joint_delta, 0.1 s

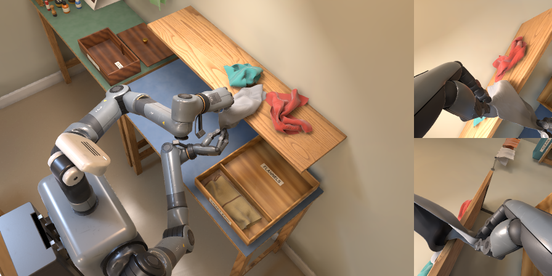R joints 37 -9 -53 72 99 86 6, 618 120 1127, 90 26 35, 28 -96 0, 0, tips 16 38 124, 24 48 124, 6 48 125, -13 47 121. L joints 61 47 -41 124 23 -100 44, 593 111 1307, 44 31 -84, -89 24 -38, 0, tips 13 -37 124, 24 -50 125, 6 -51 125, -13 -47 121. Torso joints 761. Base. Camera 47 -476 2259, 36 44 -82, 82 -58 5

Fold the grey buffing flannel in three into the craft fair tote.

R507491503485501495506500t505533484i498481490m500489493r500500500 L496504504497501503498500t507472488i498517493m500508496r500499500 B497500498
